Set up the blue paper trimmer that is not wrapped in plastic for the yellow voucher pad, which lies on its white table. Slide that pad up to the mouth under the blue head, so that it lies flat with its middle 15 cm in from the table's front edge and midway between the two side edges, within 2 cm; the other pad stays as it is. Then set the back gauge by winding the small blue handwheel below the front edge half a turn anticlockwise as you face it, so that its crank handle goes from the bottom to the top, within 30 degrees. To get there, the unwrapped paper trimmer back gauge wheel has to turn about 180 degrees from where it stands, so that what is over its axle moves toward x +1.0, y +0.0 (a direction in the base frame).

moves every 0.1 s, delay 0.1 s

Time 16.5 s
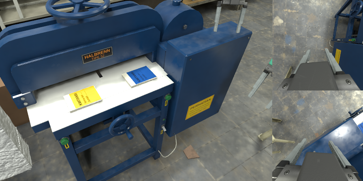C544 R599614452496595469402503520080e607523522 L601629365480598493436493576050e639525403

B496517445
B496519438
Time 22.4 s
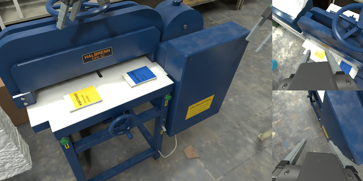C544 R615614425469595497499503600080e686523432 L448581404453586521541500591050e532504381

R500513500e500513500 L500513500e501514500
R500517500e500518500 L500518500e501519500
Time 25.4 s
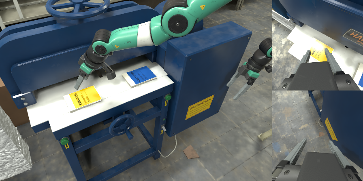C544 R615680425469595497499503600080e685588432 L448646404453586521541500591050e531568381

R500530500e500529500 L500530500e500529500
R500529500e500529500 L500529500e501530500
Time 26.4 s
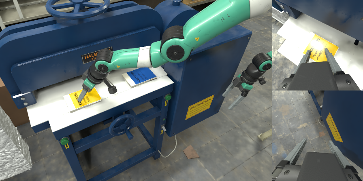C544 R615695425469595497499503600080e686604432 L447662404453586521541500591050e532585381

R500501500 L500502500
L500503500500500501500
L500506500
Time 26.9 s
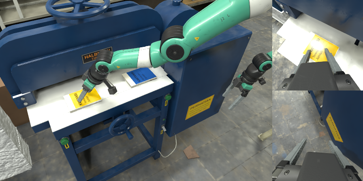C544 R615695425469595497499503600080e686604432 L447663404453586521541500591050e531585381

L500508500501500502500
L500508500501500502500
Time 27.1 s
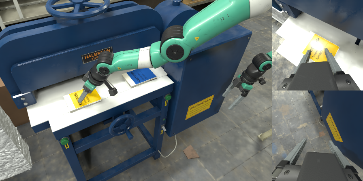C544 R615695425469595497499503600080e686604432 L447664404451585522541500591050e532585381

L500508500
L500508500
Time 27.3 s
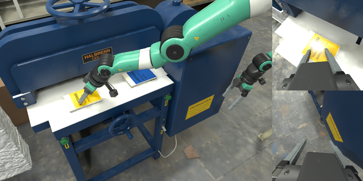C544 R615695425469595497499503600080e686604432 L448665404451584522541500591050e531585381

L500500500
hold
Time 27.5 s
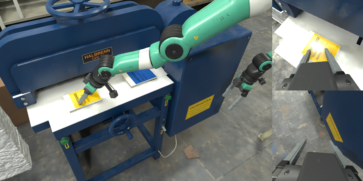C544 R615695425469595497499503600080e686604432 L447665404450583523541500591050e530584381

hold
hold
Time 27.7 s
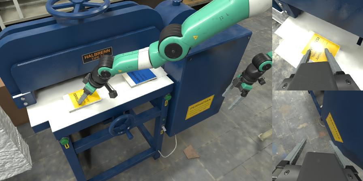C544 R615695425469595497499503600080e686604432 L447665404450584522541500591050e531585381

hold
hold
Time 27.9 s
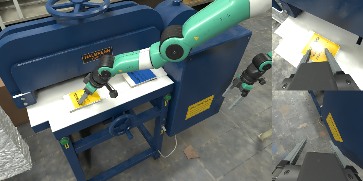C544 R615695425469595497499503600080e686604432 L447665404450584522541500591050e531585381

hold
L501502499
L501503500
L503503503
L507503507
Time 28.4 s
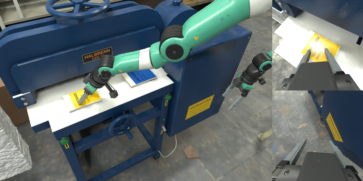C544 R615695425469595497499503600080e686604432 L447665404450584522541500591050e531585381

L512503513
L518503519
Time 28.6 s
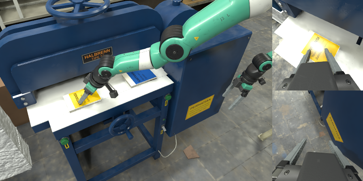C544 R615695425469595497499503600080e686604432 L448665405450584522541500591050e533586381

L523503524
L526503528
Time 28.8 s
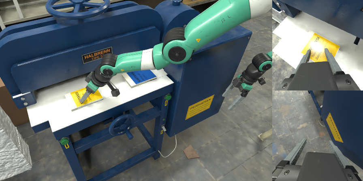C544 R615695425469595497499503600080e686604432 L450665408450584522541500591050e537589382

L528503530
L529503531
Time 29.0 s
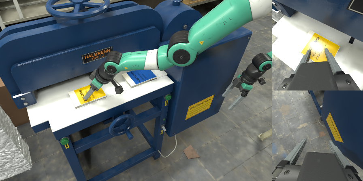C544 R615695425469595497499503600080e686604432 L454666412450584522541500591050e541592384

L529503531
L528503531
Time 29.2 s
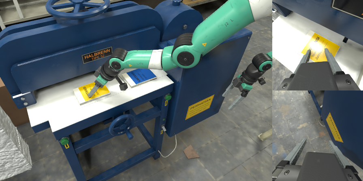C544 R615695425469595497499503600080e686604432 L457666416450584522541500591050e543594385

L526503530
L524503526
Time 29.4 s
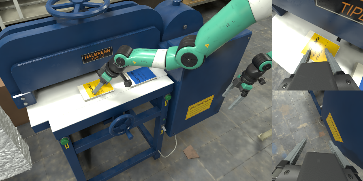C544 R615695425469595497499503600080e686604432 L462666422450584522540500591050e548596387

L519503521
L515503515
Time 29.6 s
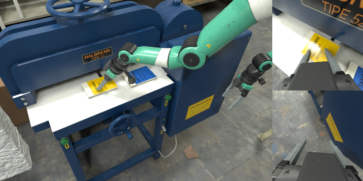C544 R615695425469595497499503600080e686604432 L465666425450584522540500591050e549597387

L510503509
hold
